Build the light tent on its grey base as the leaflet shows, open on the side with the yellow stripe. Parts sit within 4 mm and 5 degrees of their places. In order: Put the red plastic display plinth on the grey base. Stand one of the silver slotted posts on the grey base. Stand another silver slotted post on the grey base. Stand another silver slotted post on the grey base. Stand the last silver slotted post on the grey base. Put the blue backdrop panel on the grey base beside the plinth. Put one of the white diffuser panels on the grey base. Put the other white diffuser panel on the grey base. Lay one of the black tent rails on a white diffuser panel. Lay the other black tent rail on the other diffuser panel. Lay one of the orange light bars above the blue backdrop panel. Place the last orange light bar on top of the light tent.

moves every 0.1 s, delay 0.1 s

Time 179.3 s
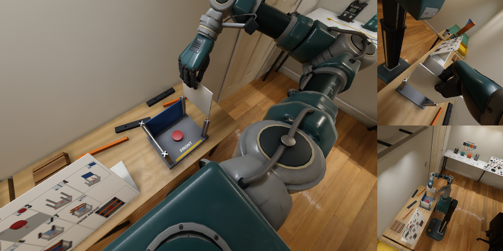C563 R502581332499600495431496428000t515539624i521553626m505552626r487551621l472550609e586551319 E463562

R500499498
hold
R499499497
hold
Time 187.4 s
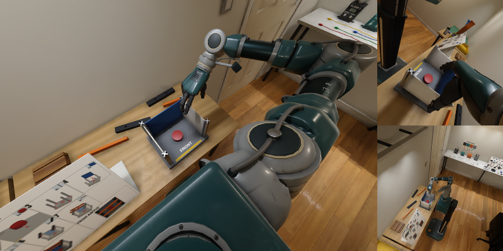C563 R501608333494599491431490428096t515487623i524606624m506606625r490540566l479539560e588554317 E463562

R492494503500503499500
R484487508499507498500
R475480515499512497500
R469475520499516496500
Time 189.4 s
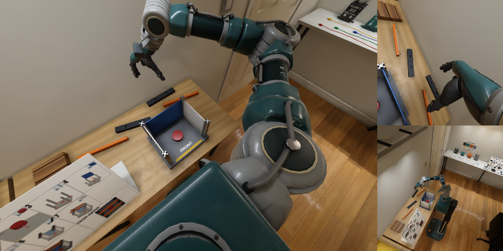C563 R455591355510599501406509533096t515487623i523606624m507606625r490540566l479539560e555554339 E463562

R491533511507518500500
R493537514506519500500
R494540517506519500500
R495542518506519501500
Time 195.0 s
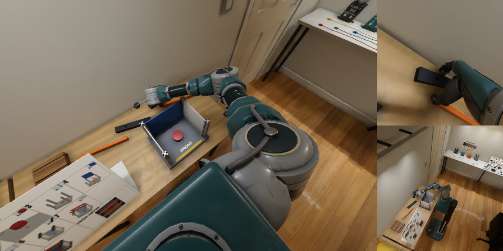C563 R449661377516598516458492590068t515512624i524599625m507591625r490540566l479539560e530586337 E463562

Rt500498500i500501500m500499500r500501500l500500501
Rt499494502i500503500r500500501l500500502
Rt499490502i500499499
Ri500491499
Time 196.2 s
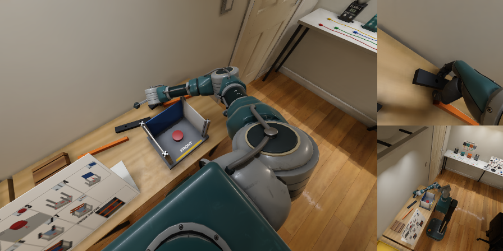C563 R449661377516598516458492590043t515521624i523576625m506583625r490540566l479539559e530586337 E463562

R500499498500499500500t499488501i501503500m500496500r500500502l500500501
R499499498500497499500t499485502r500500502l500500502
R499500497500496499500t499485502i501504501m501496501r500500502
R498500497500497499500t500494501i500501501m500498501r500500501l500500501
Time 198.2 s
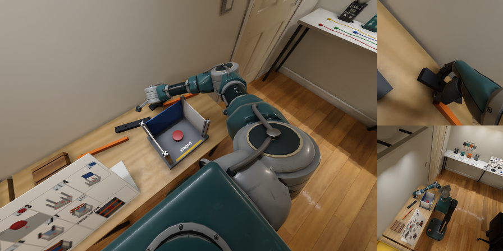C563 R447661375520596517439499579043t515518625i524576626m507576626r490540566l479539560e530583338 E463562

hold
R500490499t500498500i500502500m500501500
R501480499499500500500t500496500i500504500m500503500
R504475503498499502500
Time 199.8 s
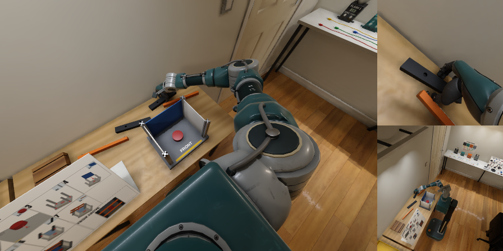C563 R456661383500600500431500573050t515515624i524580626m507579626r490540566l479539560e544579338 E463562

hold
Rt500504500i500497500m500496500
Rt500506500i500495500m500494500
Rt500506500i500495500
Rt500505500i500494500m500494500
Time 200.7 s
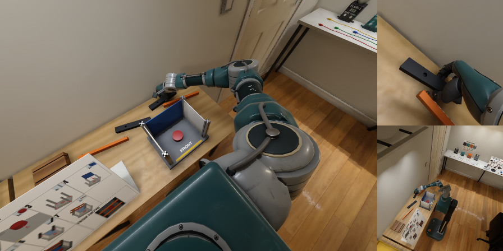C563 R456661384500600500431500573033t515522625i524571626m507570626r490540566l479539560e544579338 E463562

Rt500506499i499497499m500495498r500500499l500500499
Rt501513497i499494498m499492497r500500497l501500497
Rt502520496i499493498m499491497
Ri499492498r500500497l501501497
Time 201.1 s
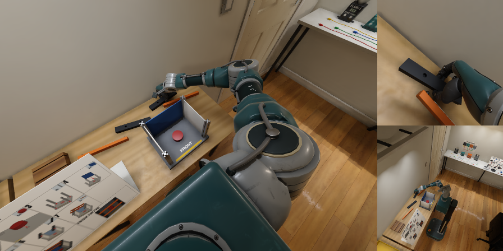C563 R456661384500600500431500573031t515522624i524568626m507568625r490540566l478539559e544579338 E463562

Rr500500497l501500497
Rm500491497r500500497l500500498
Rt501518495r500500497l500500498
R500498499
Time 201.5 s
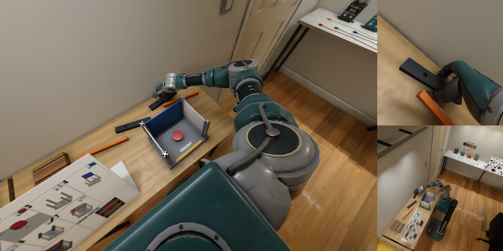C563 R456661384500600500431500573029t515524625i524568626m506568625r490540561l479539555e544579338 E463562

R500489498r500501497l500501498
R500479498
R500466497500498501500
R501458495500494501500r499501499l500501498e512478504
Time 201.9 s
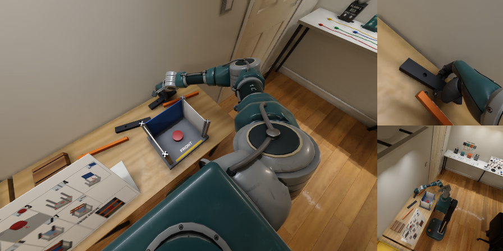C563 R456659383500600500431500573029t515524624i524568626m506568625r490540558l479540553e545577338 E463562

R503458491500489500500
R505463487500484500500
R505466485500482500500r500501499
R505466485500481501500
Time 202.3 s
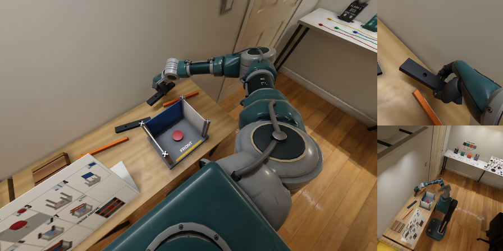C563 R457643381499600501424499564029t515524624i524568626m506568625r490541557l478541551e552568338 E463562

R505467485500481501500
R506467485500481501500
R508468484500481500500
R511468483500481500500
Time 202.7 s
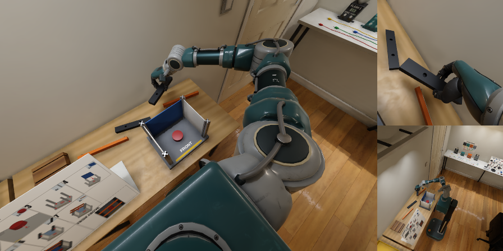C563 R459629376498600501409498541029t515524624i524568626m506568625r490542556l478541551e558562337 E463562

R514470481499481500500
R517471479499481500500
R522473477499481500500e520488491
R527474475499482499500
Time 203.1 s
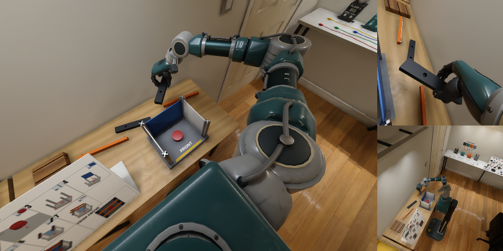C563 R464616369498600501401498515029t515524624i524568626m506568625r490542556l478541551e565559334 E463562

R532477473499482499500
R534480472499481499500
R534484471499481499500
R532487470499481499500
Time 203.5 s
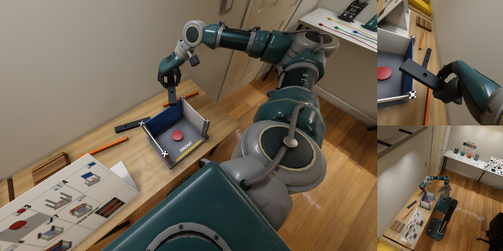C563 R476606358498600500401498488029t515524624i524568626m506568625r490542556l478541551e575554328 E463562

R531491470499481499500
R529493471500482499500
R527496471500482499500
R525500471500482499500
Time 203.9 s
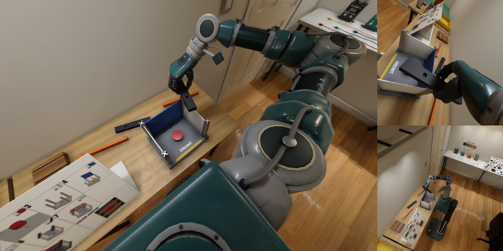C563 R490601345499600500409499459029t515524624i524568626m506568625r490542556l478541551e584553321 E463562

R522508473500483499500
R519515478500486499500
R511519487500492499500
R504519494
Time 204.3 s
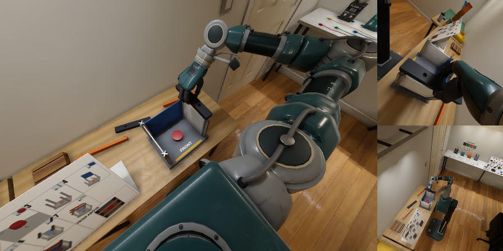C563 R498603335499600501420500440029t515524624i524568626m506568625r490542556l478541551e589552316 E463562

R500513498
hold
hold
hold
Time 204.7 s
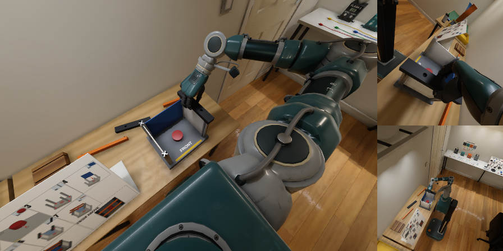C563 R500610333500600500423500436029t515524624i524568626m506568625r490542556l478541551e589552316 E463562

R499501499500500499500
R498504499
R498506499500500499500
R499505498
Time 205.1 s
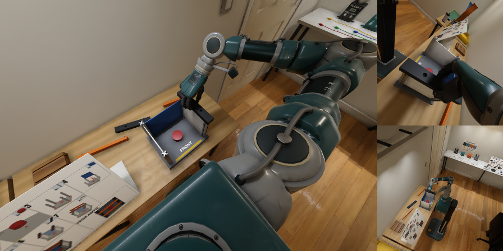C563 R500611334501600500423501436029t515524624i524568626m506568625r490542556l478541551e589553317 E463562

R500506498
R500507498
R500507499
R499507499
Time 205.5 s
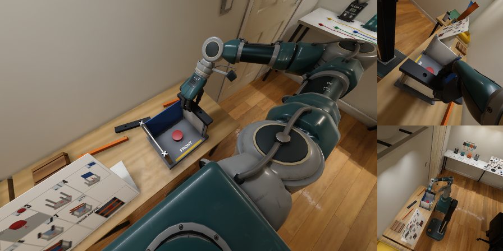C563 R500613334501600500423501436029t515524624i524568626m506568625r490542556l478541551e588553317 E463562

hold
R500502498
hold
hold
R500500499t500509498i500496499m500496499
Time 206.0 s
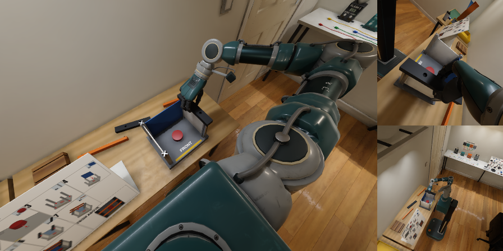C563 R500615334501600500423501436029t515523624i524568626m506568625r490542556l478541551e588553318 E463562

R500499499t500500501i500500501m500499500
Rt500499500i500501500m500501500
R500499498t500499500i500502500m500502500
Rt500499499i500502499m500502499
Rt500498500i500503500m500503500
Rt500492500i500509500m500508500r500500503l500500502
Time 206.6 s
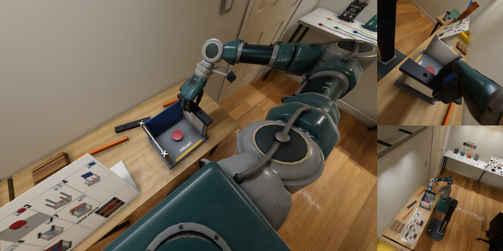C563 R500615334501600500423501436034t515521624i524570626m506570625r490542556l478541551e588553317 E463562

Rt500490500i500511500m500511500r500499504l500499503
Rt500493500m500509500r500497505l501498506
Rr500499505l500499504
Rr500500504l500500503
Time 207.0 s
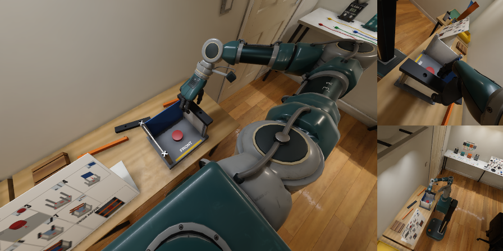C563 R500615334501600500423501436053t515512624i524581626m506580625r490541560l478540554e588553317 E463562

Rr500501503l500500502
Rr500500502
Rr500500502l501500502
hold
Rl500500501
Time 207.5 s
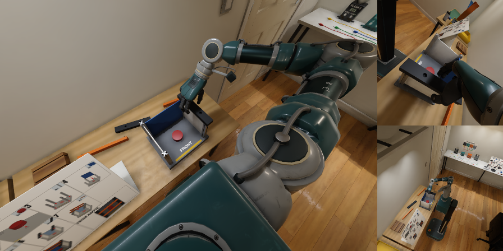C563 R500615334501600500423501436055t515512624i524582625m506582625r490540565l478540558e588553317 E463562

R499491498
R499481499
R496470500500499501500
R491464503501497501500
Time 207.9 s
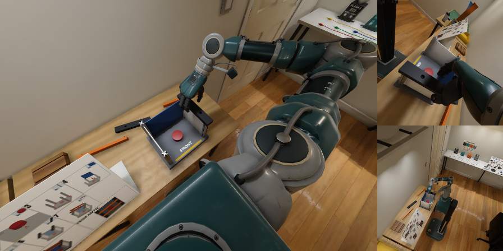C563 R500611334501600500423501436055t515512624i524582625m506582625r490541566l478540559e588553317 E463562

R477468510503493504500
R463477518504488507500e470501528
R455485522505485508500e463501531
R453489521506484509500
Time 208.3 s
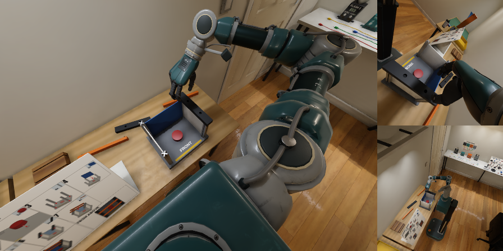C563 R488598340493600504432499427055t515512624i524582625m506582625r490541566l478540559e581554324 E463562

R454496514506484510500
R456503507506485510500
R458513499506485510500
R459522492506485511500
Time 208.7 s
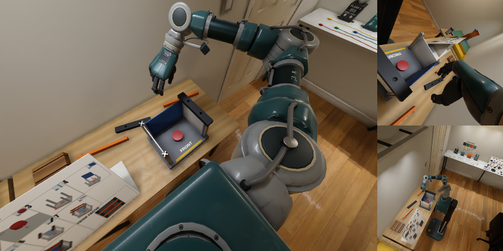C563 R469597346479597509450497413055t515512624i524582625m506582625r490541566l478540559e565555335 E463562

R461529485506485511500
R463534480506486511500e478518506
R465537479505486510500e477518505
R465538480504485509500e471520505
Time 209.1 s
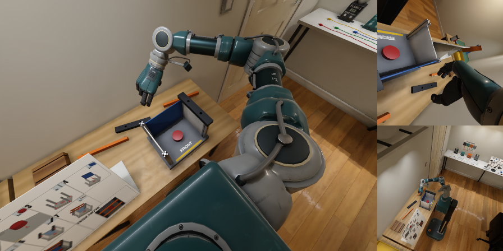C563 R452610340462592511471499404055t515512624i524582625m506582625r490541566l478540559e554562339 E463562

R465537484504484508500
R465536488503482506500
R467533494501481503500
R470530499500481501500
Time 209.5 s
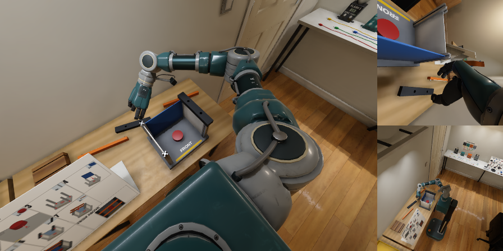C563 R437626334451587504495502400055t515512624i524582625m506582625r490541566l478540559e539571341 E463562

R472527503500481500500
R473526505500481498500
R476528505501483498500e442507490
R479531504501486498500
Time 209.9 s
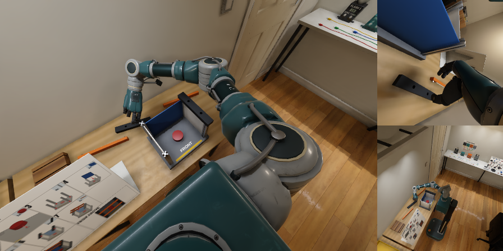C563 R425638336453588489523500403055t515512624i524582625m506582625r490541566l478540559e517578339 E463562

R488530503501491499500
R496526500
R501515499
R501505499
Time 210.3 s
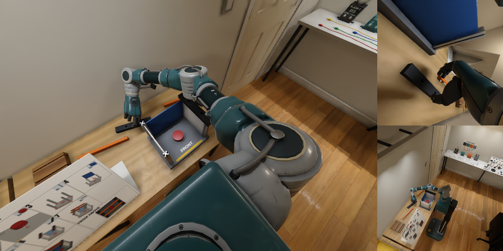C563 R422650337456588484534500406055t515512624i524582625m506582625r490541566l478540559e502582334 E463562

hold
hold
R500507498
R500514498
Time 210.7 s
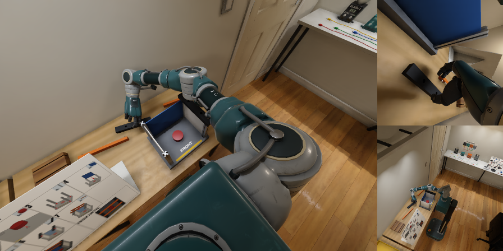C563 R421650337456588485533501406055t515512624i524582625m506582625r490541566l478540559e501583334 E463562

R501519498
R500518498
R500518498
R500515499
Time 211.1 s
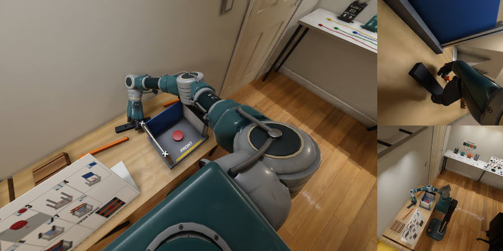C563 R421658337456588485534501406055t515512624i524582625m506582625r490541566l478540559e499586332 E463562

R501508499
hold
R500501498
hold
Rt500503500i500497500m500497500
Rt500505500i500495500m500495500
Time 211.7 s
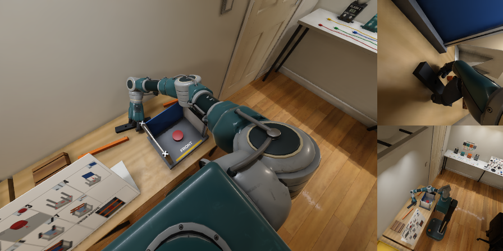C563 R421661337456588485533500406055t515512624i523581625m506582625r490541566l478540559e497588330 E463562

hold
R500501499t500505500i500495500m500495500
Rt500504500i501495500m500495500
Rt500504500m500495500
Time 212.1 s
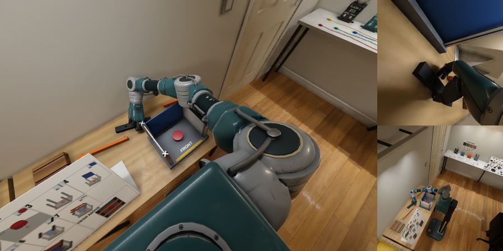C563 R421661337456588485534500406046t515517625i523579625m506576625r490541566l478540559e497588330 E463562

Rt500504500i501495500m500495500
Rt500504500i500495500m500495500
Rt500505500i500495500m500495500
Rt500505500i500494500m500495500
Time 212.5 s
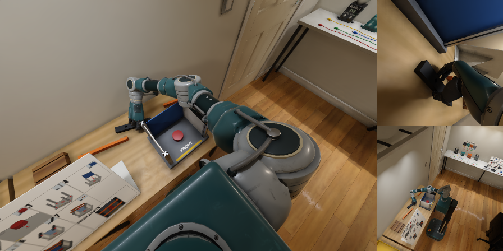C563 R421661337456588484534500406038t515521625i524577626m506570625r490541566l478540559e496588330 E463562

Rt500500499m500501500
Ri500494500m500501500
Ri501494500
Ri501493500
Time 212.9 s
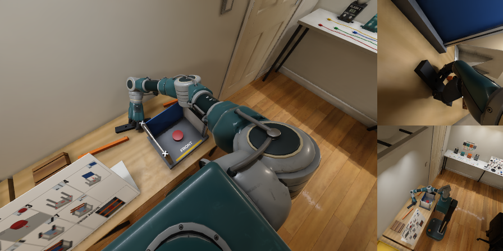C563 R421661337456588484534500406035t515521624i523573626m506569625r490541566l478540559e496588330 E463562

Rt500499501i501493500
Ri500492499
Ri500491499
Ri500491499
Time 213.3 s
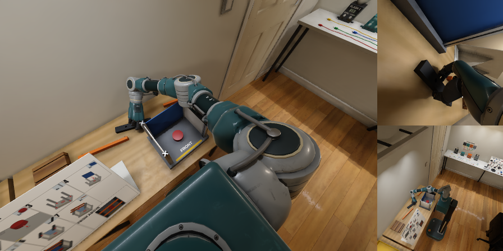C563 R421661337456588484534500406034t515520625i524568626m506569626r490541566l478540559e496588330 E463562

Rt500507499i500496499m500497499
Rt501514497i499494498m500494498r500500498l501500498
Rt502521495i499492497m500492497r500500497
Ri499490497l501500497
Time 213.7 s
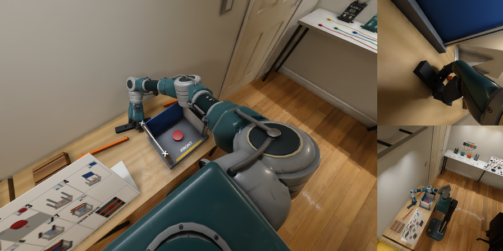C563 R421661337456588484534500406030t515522624i523567626m506567625r490541565l479540558e496588330 E463562

Ri499488497m499492498r500500497
Rr500500497l501500498
Ri499489497l500500498
Rr500500497l500500498
hold
R501500499t501518496r500501497l500501498
R501491499
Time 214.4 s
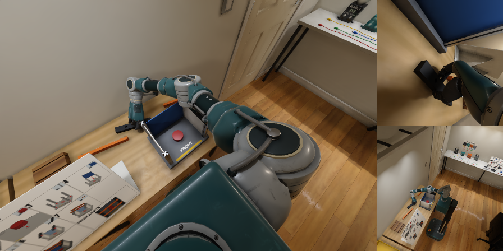C563 R421661337456588484534500406029t515523624i523567626m506567625r490540560l479540554e496588330 E463562

R501480499e507488510
R502465499500503500500t501513497i499492498m500495498r500501498l500501498
R505457498500507500500
R510458496501512500500t501515497i499491498
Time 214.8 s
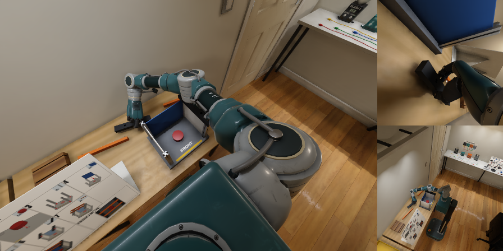C563 R422654337456589486532501405029t515522624i524566626m506567625r490541557l478541552e501584333 E463562

R513464494501516500500t501517496i499490497m500493497r499501499
R514467494501518500500t502518496i499489497
R513467494501519500500e540484509
R513467493500519500500r500501500e538482507
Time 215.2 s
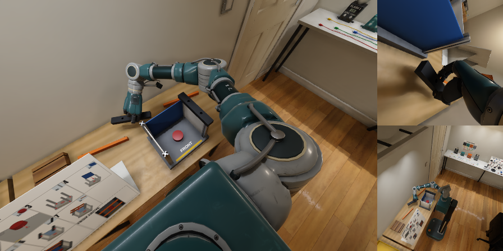C563 R427638336454589497511502401029t515522624i524566626m506566625r490542556l478541551e519578339 E463562

R512467492500519501500
R510465492500519501500
R509463492500519501500
R507462491500519501500
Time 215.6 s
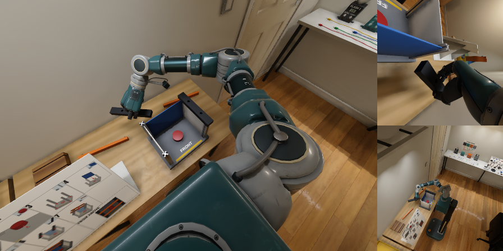C563 R431626334454588509486503401029t515522624i524566626m506566625r490543556l478541551e534571342 E463562

R506462489499519501500e522478501
R505465488499519502500
R506470487499519502500
R507478486499519501500
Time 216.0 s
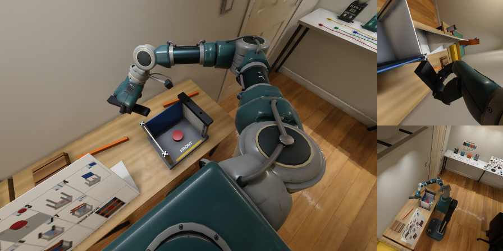C563 R434609331457588523456502410029t515522624i524566626m506566625r490543556l478541551e544562342 E463562

R508484486499519500500
R509490487499518500500
R509494488499517500500
R507496490499513500500
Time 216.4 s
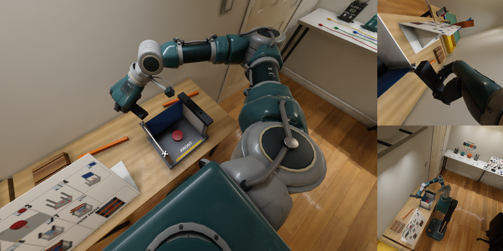C563 R437602326463587531436500423029t515522624i524566626m506566625r490543556l478541551e550557341 E463562

R504496492500509500500
R502498495500505500500
hold
hold
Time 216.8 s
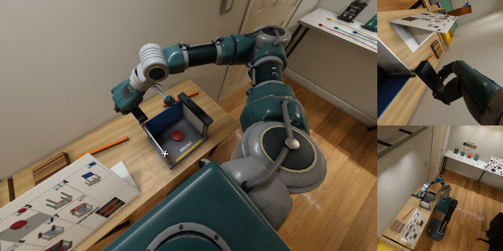C563 R440600323469588536424499435029t515522624i524566626m506566625r490543556l478541551e551556341 E463562

hold
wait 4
B496500500
B485501500
B470501500
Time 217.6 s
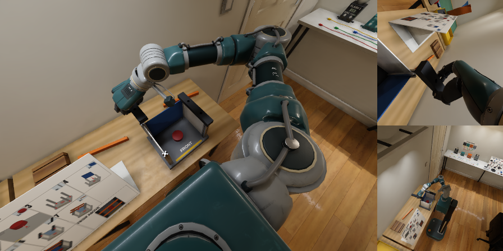C563 R440600323469588536424499436029t515522624i524566626m506566625r490543556l478541551e552556340 E463562

R502498495 B456501500
B446500500
Rt503518496m500493497 B443500500
B446500500
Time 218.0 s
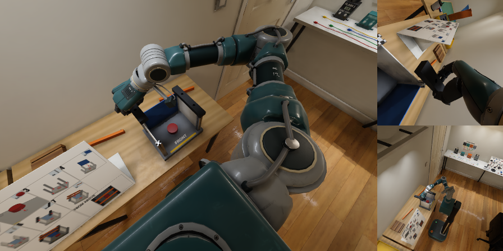C563 R441600322469588536424499435029t515522624i524566626m506566625r490543556l478541551e553556340 E463562

B456501500
B469501500
B485501500
hold
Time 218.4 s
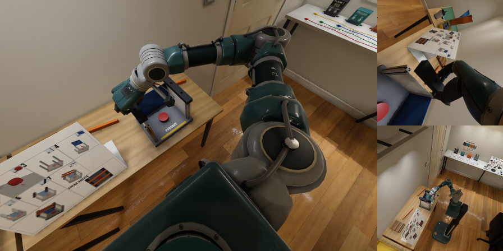C563 R439600324468588536424499435029t516522624i524566626m507566625r490543556l478541551e550557342 E463562

hold
hold
hold
hold
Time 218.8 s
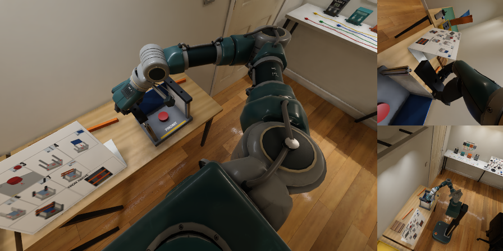C563 R440601323469588536424499436029t516522624i524566626m507566625r490543556l478541551e552557340 E463562

hold
hold
hold
R501507498
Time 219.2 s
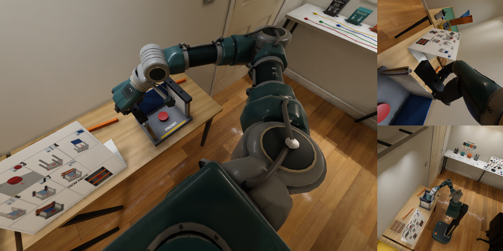C563 R440600323469588536424499436029t516522624i524566626m507566625r490543556l478541551e551557341 E463562

R502515498
R502520498
R501519499
R500512499
